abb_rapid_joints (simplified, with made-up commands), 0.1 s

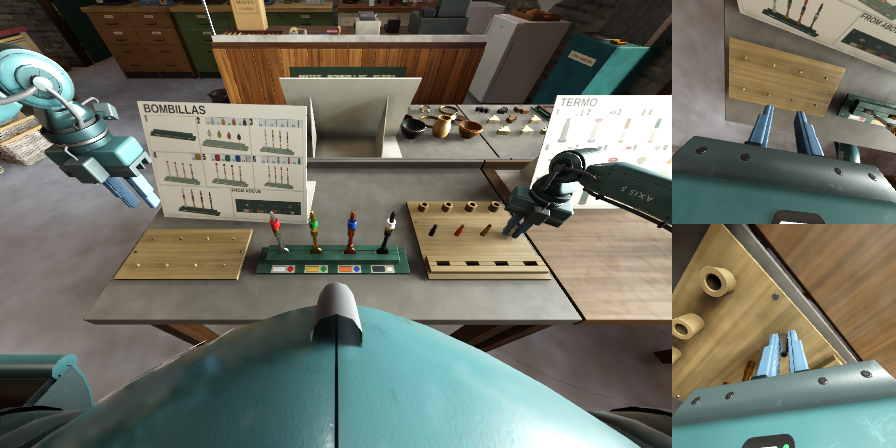R joints 72 67 -86 78 -94 77 -138, 476 -467 24, 0 0 -100, -50 -86 0, 12. L joints 108 73 -102 105 -83 94 -148, 421 377 190, 0 0 -100, 1 -100 0, 30. Torso joints 369. Base. Head 0 50. Camera 106 0 492, 64 0 -77, 0 -100 0
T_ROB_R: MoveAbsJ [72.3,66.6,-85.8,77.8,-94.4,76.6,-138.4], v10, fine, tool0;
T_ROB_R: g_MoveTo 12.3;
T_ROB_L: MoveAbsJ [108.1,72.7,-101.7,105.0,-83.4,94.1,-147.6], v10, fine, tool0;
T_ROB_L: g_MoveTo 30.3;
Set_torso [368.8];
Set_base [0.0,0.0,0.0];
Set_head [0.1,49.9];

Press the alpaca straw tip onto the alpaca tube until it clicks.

T_ROB_R: g_MoveTo 0.5;
Set_base [-0.3,-0.2,0.0];
